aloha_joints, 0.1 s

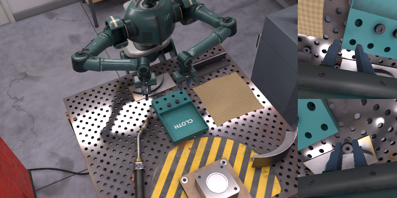R joints 111 50 -106 120 -78 85 -102, 385 -192 944, -1 -2 -100, -20 -98 2, 21. L joints 101 16 -97 95 -80 85 -102, 434 7 933, 0 -1 -100, 1 -100 1, 34. Torso joints 333. Base. Camera 1463 -525 2322, -59 19 -79, 40 92 -8
[1.755, 0.286, -1.686, 1.654, -1.402, 1.483, -1.780, 0.31, 1.935, 0.878, -1.846, 2.086, -1.366, 1.485, -1.773, 0.19, 0.333, 0.000, 0.000, 0.000]

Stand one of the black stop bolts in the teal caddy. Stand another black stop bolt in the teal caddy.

[1.789, 0.444, -1.711, 1.863, -1.393, 1.465, -1.735, 0.31, 1.928, 0.716, -1.838, 1.973, -1.339, 1.451, -1.629, 0.13, 0.332, 0.000, 0.000, 0.000]
